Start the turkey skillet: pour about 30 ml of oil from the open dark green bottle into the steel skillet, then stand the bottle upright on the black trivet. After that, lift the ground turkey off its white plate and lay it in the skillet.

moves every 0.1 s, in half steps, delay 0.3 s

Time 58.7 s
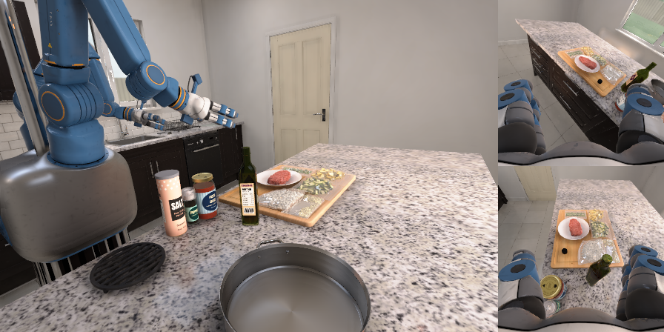C518 R471521436557549567576501435114t500428616i515570617m485570617e404426406 L395529531595532506517467407115t500572616i515429617m485429617e322438526

hold
R505506496500498500500t500505500i500494500m500494500
R513516489502496499500t500511500i500488500m500488500
R527534475504490500500t500511500i500489500m500489500
R540556459505484502500t500510499i500491499m500491499
R546574451509478501500t500506501i500496501m500496501
R541584450513474500500t500500499i500500499m500500499
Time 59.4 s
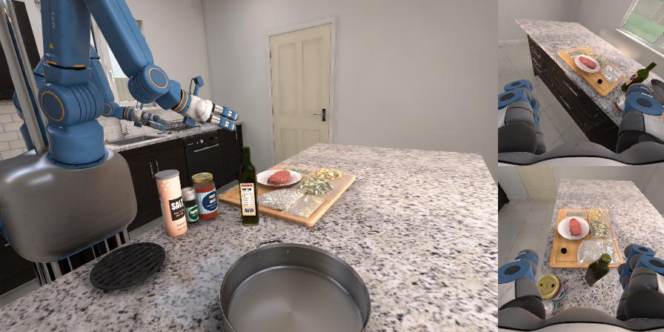C518 R473524435555548568578501437104t500435617i515562618m485562618e407428405 L395529532595532506517467407115t500572616i515429617m485429617e322438526

R536588453515472499500t500503500i500498500m500498500
R532590454516470496500t500512500i500490500m500490500
R528592455514468493500t500501500i500499500m500499500
R525592459514468491500t500505500i500495500m500495500
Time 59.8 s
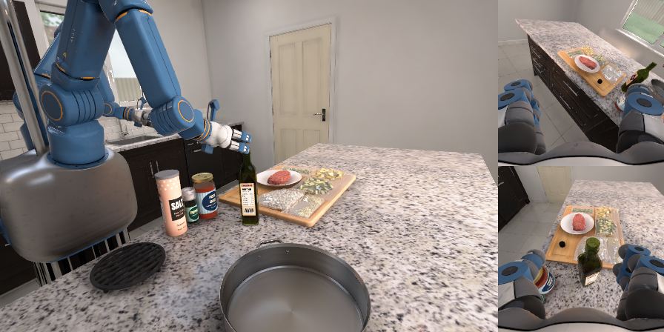C518 R483540424541542581588506452092t500442616i515557618m485557618e429444396 L395529531594532506517467407115t500572616i515429617m485429617e322438526

R522586462513472489500t500495499i500503499m500503499
R515578465509476490500
R507558472505482492500
R504536482504490492500i500502500m500502500
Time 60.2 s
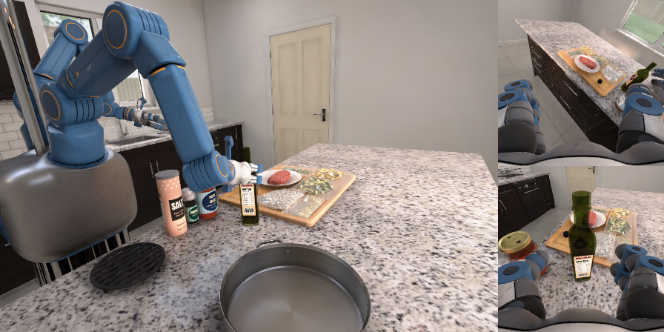C518 R489561415521531593597505476082t500447617i515552618m485552618e445473386 L395529531594532506517467407115t500572616i515429617m485429617e322438526

R501520491500496496500
hold
hold
hold
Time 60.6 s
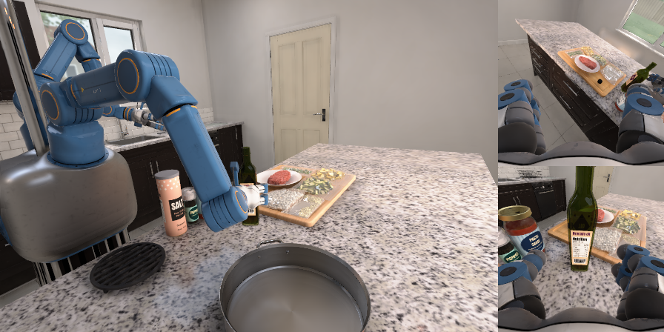C518 R490572409511526596599500488089t500443616i515555617m485555617e448494382 L395529531594532506517467407115t500572616i515429617m485429617e322438526

hold
R502504510t500504500i500497500m500497500
R503510525500498500500t500506500i500495500m500495500
R506518545i500495500m500495500
R508524557500498500500t500502500i500499500m500499500
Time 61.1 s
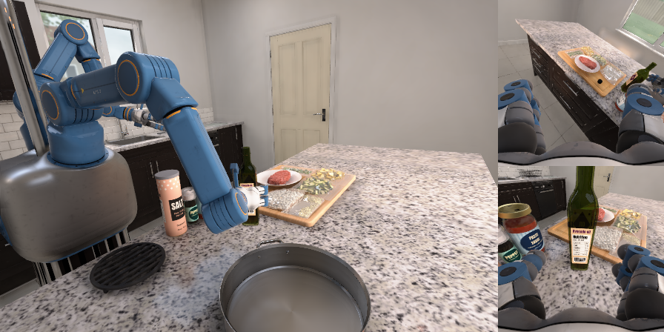C518 R490573409511526596599500488089t500443616i515555617m485555617e448495382 L395529531594532506517467407115t500572616i515429617m485429617e322438526

R509526563500498500500t500505500i500496500m500496500
R506526562500498500500t500502500i500498500m500498500
R506524555500498500500t500504500i500496500m500496500
R505520547500498500500t500499500i500499500m500499500
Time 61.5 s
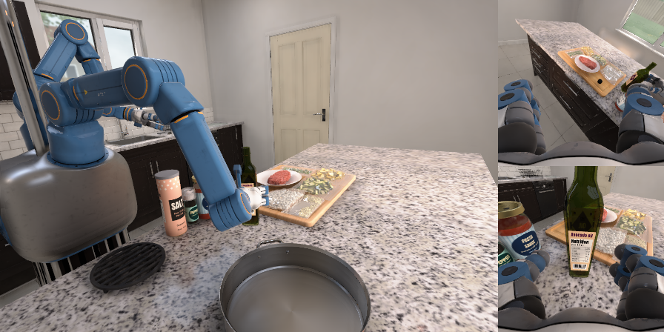C518 R492577418510526596599500490080t500448616i515551617m485551617e451497386 L395529531594532506517467407115t500572616i515429617m485429617e322438526

R504514533t500499500
R502508516t500499500
R500502506
hold
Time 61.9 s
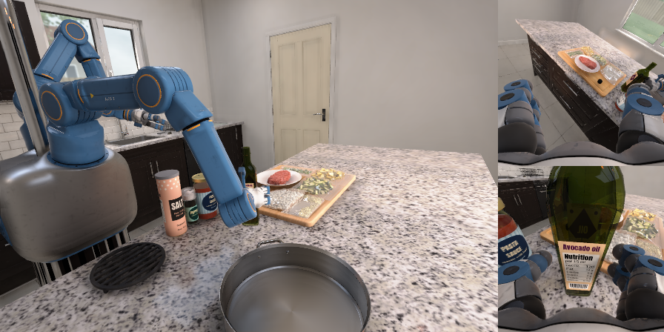C518 R493582431508526596600500492075t500451616i515549617m485549617e453500391 L395529531594532506517467407115t500572616i515429617m485429617e322438526

hold
hold
Rt500506500i500494500m500494500
Rt500511500i500489500m500489500
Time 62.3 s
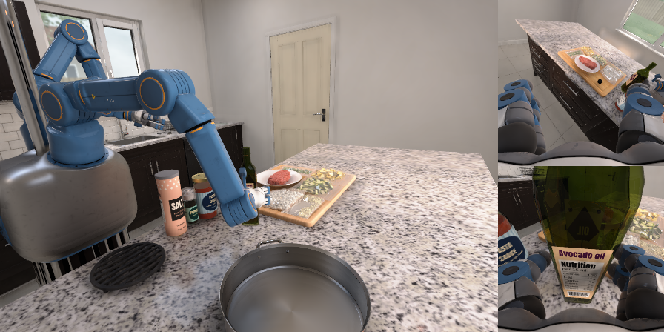C518 R493583433508526596600500492076t500450616i515549617m485549617e454501392 L395529531594532506517467407115t500572616i515429617m485429617e322438526

Rt500512500i500488500m500488500
Rt500512500i500488500m500488500
Rt500503500i500498500m500498500
Rt500509497i500493498m500493498
Rt500518494i500486496m500486496
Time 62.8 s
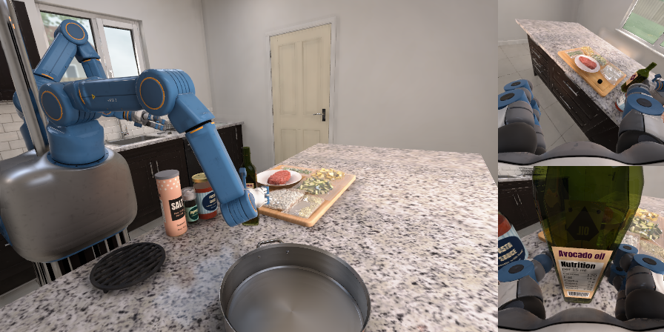C518 R493583433508526596600500492057t500460616i515539617m485539617e454501392 L395529531594532506517467407115t500572616i515429617m485429617e322438526

Rt500523490i500481494m500481494
Rm500482494
Rt500523490i500480493m500480493
hold
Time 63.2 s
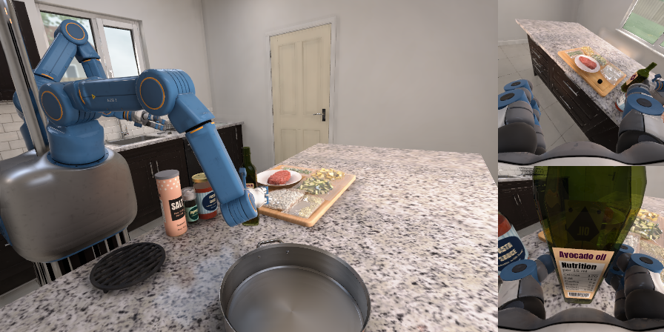C518 R493583433508526596600500492049t500464615i515536617m485536617e454501392 L395529532594532506517467407115t500572616i515429617m485429617e322438526

hold
R499494498
R500486496
R499470492501502504500
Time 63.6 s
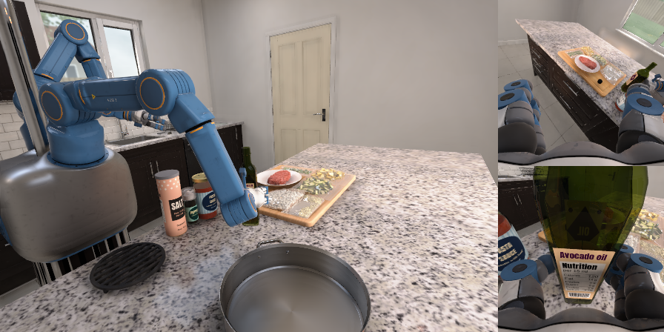C518 R493583433508526596600500491048t500465615i515536617m485536617e454501392 L395529532594532506517467407115t500572616i515429617m485429617e322438526

R497452486502506506500
R493438475502510512500
R490436457505514519500
R488446445507516525500
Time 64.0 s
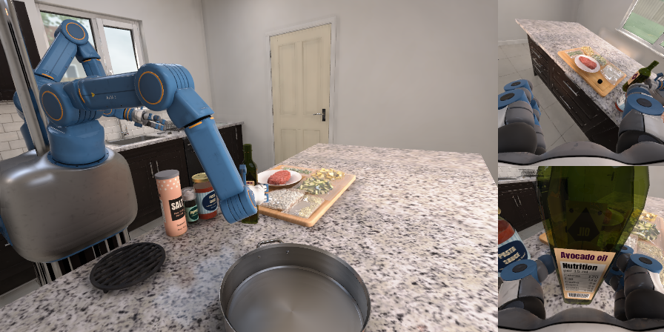C518 R493579432509526596599502490048t500465615i514536617m484535617e453498391 L395530531594532506517467407115t500572616i515429617m485429617e322438526

R489464442508518527500
R489474442509520529500
R489478442510520528500
R487482443510518528500
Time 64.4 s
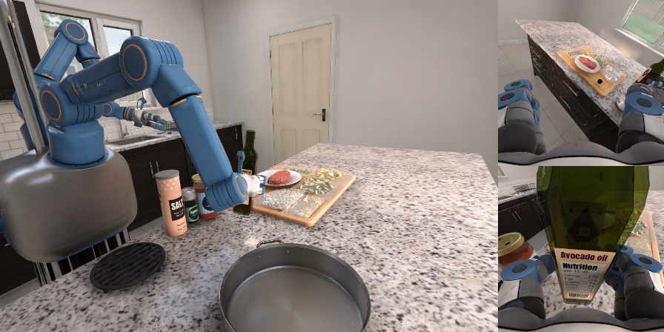C518 R491567422516524596596518479048t500465615i514536617m484535617e450487387 L395529531594532506517467407115t500572616i515429617m485429617e322438526

R487486443510518528500
R490488444512518527500
R490490444514518527500
R488494445514518527500
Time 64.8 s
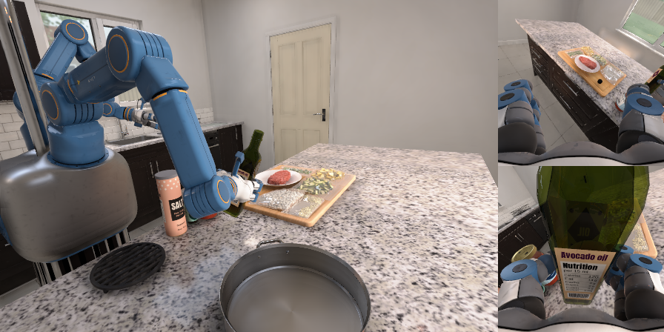C518 R489564409525522594586540468048t500465615i514536617m484535617e446484382 L395529531594532506517467407115t500572616i515429617m485429617e322438526

R489498447514518527500
R489500448516518526500
R490500450518516525500
R490502450518516525500
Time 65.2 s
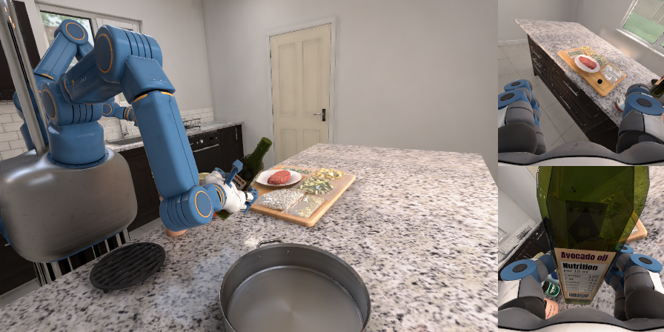C518 R487562397534519592570561462048t500465615i514536617m484536617e443485377 L395529531594532506517467407115t500572616i515429617m485429617e322438526

R490504450518516525500
R489504453518516525500
R491504459518514525500
R492506467520512525500
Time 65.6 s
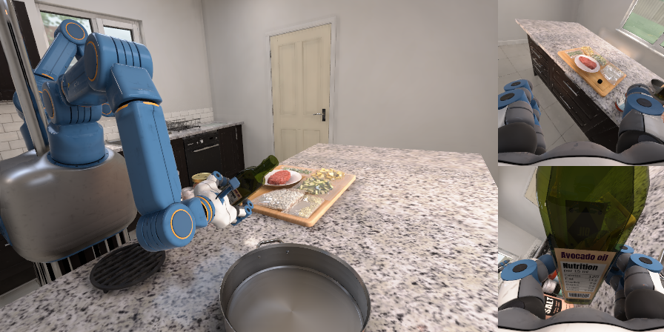C518 R485563386543514589551578463048t500465615i515536617m484536617e440489371 L395529531594532506517467407115t500572616i515429617m485429617e322438526

R494506472520510525500
R496506478519508523500
R496506482520506520500
R495506487518504519500
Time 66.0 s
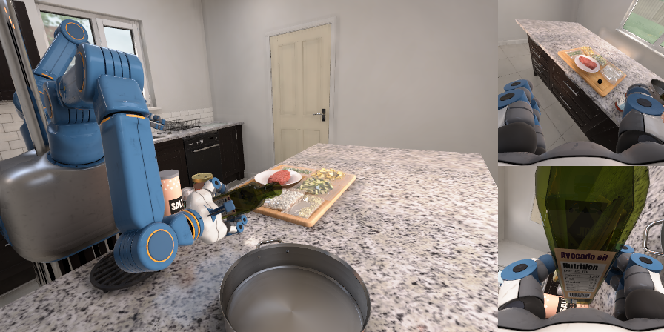C518 R483565377549510586531591472048t500465615i515536617m484536617e437494367 L395529531594532506517467407115t500572616i515429617m485429617e322438526

R497504491514504516500e489514487
R498502494511504511500e486510486 Le497500499
R499500496507502506500
R499498498503500503500
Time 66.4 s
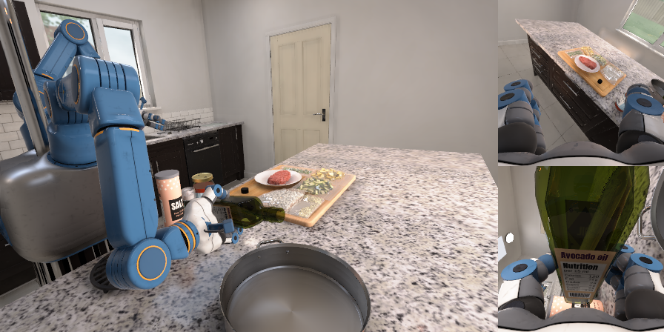C518 R482567373551506586515597484048t500465615i515536617m485536617e435498365 L395529531594532506517467407115t500572616i515429617m485429617e322438526

R499498498503500501500
hold
R498496501
hold
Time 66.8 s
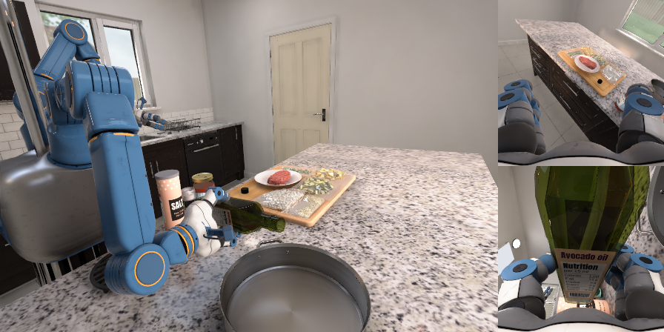C518 R482568372552505585510599488048t500465615i515536617m485536617e433500363 L395529531594532506517467407115t500572616i515429617m485429617e322438526

hold
hold
hold
hold
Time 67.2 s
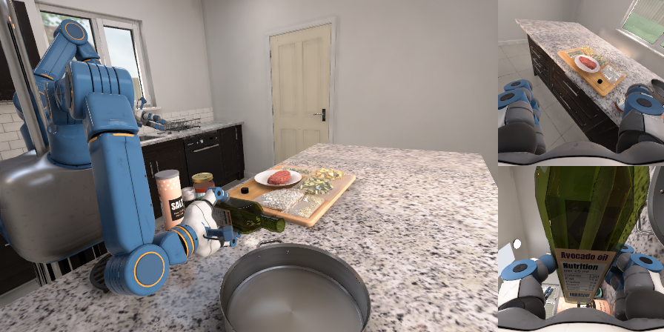C518 R482568372552504585510599488048t500465615i515536617m485536617e433500363 L395529531594532506517467407115t500572616i515429617m485429617e322438526

R500496500504500505500
R500496500507498508500
R500496500510498509500
R499496503512498510500
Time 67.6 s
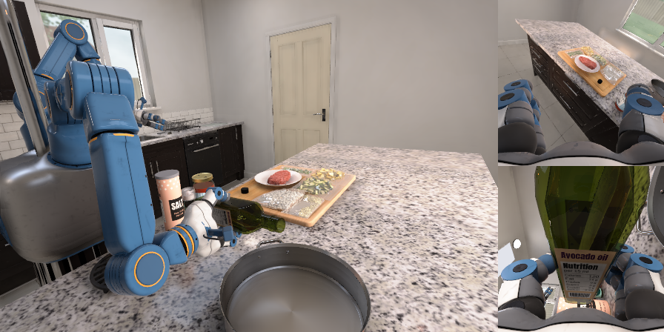C518 R482568372552504585510599489048t500465615i515536617m485536617e433500363 L395529531594532506517467407115t500572616i515429617m485429617e322438526

R498496501510500509500
R500496500507500506500
hold
hold
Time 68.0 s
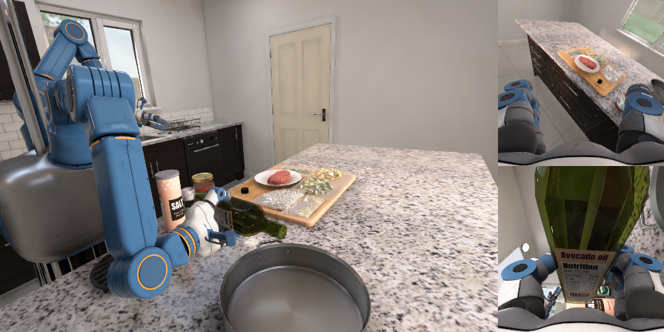C518 R482567373551502586502600497048t500465615i515536617m485536617e433502363 L395529531594532506517467407115t500572616i515429617m485429617e322438526

hold
hold
hold
R498496501
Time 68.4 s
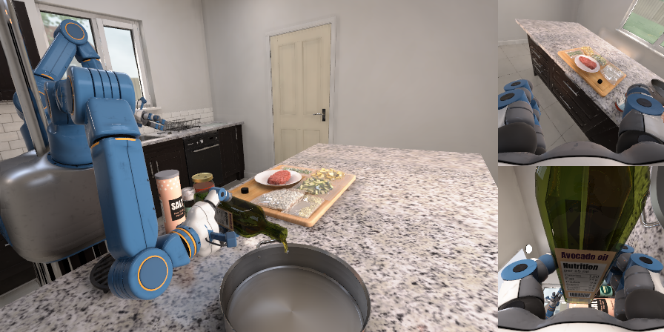C518 R482567373551501586501600499048t500465615i515536617m485536617e433502363 L395529531594532506517467407115t500572616i515429617m485429617e322438526

hold
R498496501
hold
hold
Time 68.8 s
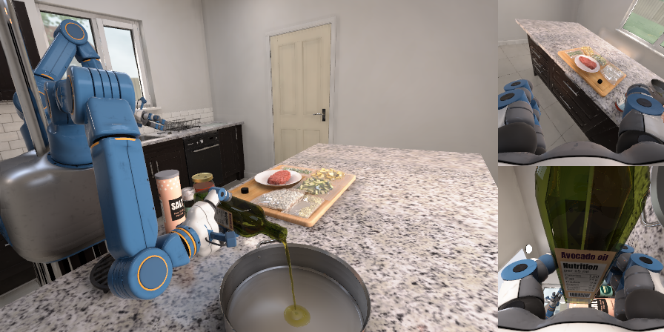C518 R482567373551501586501600499048t500465615i515536617m485536617e433502363 L395529531594532506517467407115t500572616i515429617m485429617e322438526

hold
hold
hold
hold
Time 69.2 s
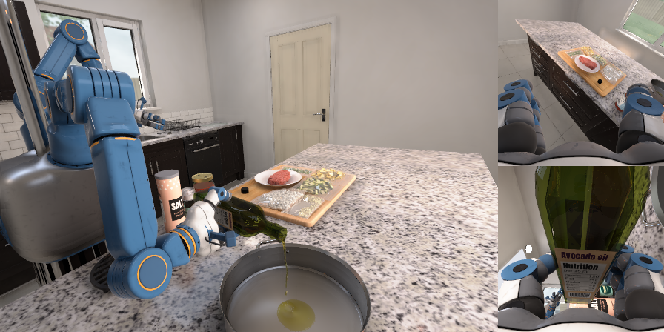C518 R482567373551501586501600498048t500465615i515536617m485536617e433502363 L395529531594532506517467407115t500572616i515429617m485429617e322438526

hold
hold
hold
hold
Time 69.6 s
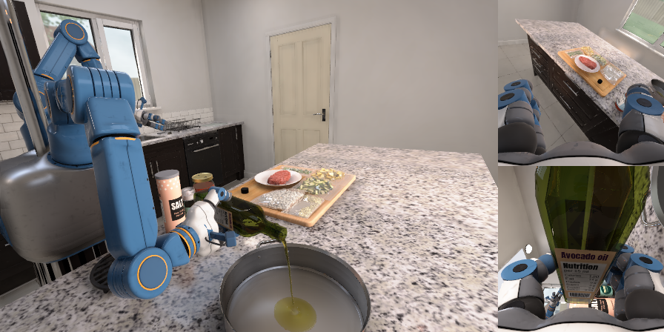C518 R482567373551501586501600498048t500465615i515536617m485536617e433502363 L395529531594532506517467407115t500572616i515429617m485429617e322438526

hold
hold
hold
hold
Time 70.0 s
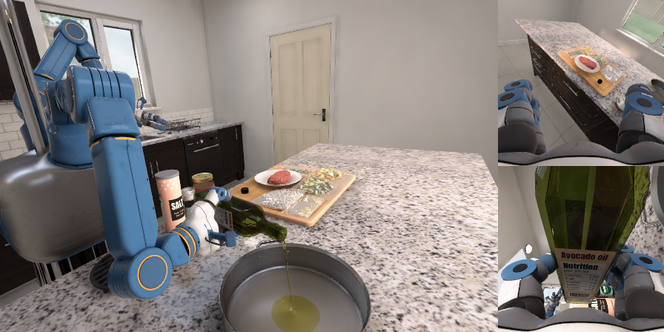C518 R482567373551501586501600498048t500465615i515536617m485536617e433502363 L395529531594532506517467407115t500572616i515429617m485429617e322438526

hold
hold
hold
hold
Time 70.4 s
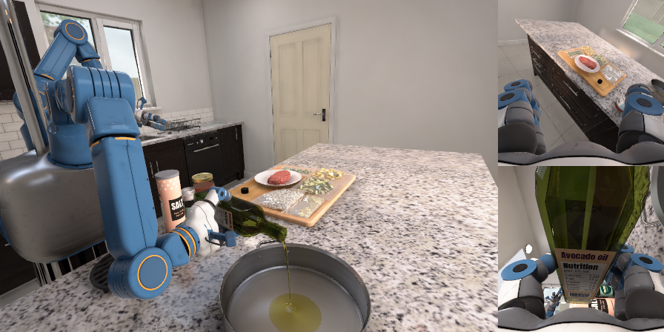C518 R482567373551501586501600498048t500465615i515536617m485536617e433502363 L395529531594532506517467407115t500572616i515429617m485429617e322438526

hold
hold
hold
hold
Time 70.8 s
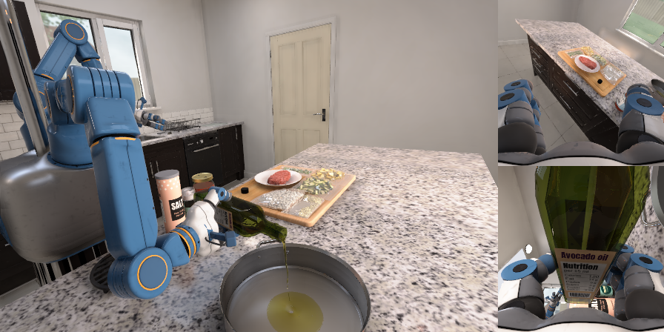C518 R482567373551501586501600498048t500465615i515536617m485536617e433502363 L395529531594532506517467407115t500572616i515429617m485429617e322438526

hold
hold
hold
hold
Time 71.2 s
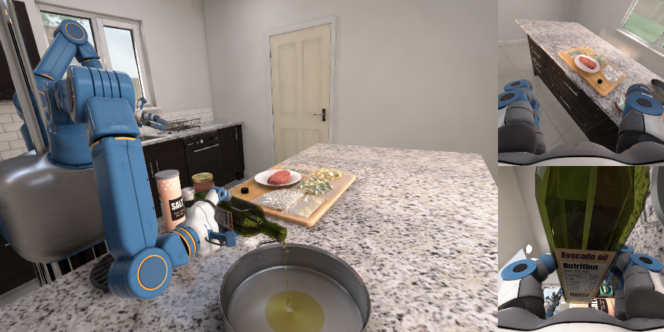C518 R482567373551501586501600498048t500465615i515536617m485536617e433502363 L395529531594532506517467407115t500572616i515429617m485429617e322438526

hold
hold
R497496499499500498500
R497494499490500491500
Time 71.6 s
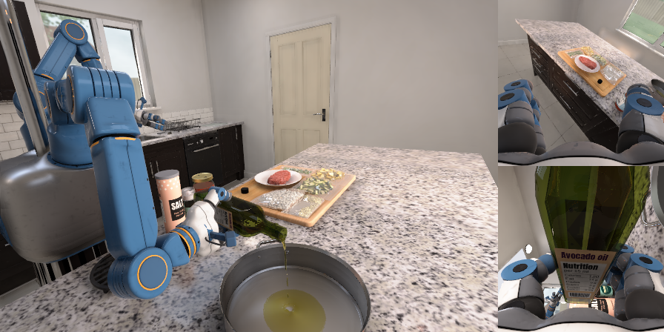C518 R482567373551501586501600498048t500465615i515536617m485536617e433502363 L395529531594532506517467407115t500572616i515429617m485429617e322438526

R498492501480500482500
R500490500476500477500
R498490501476498475500
R488488502476496475500
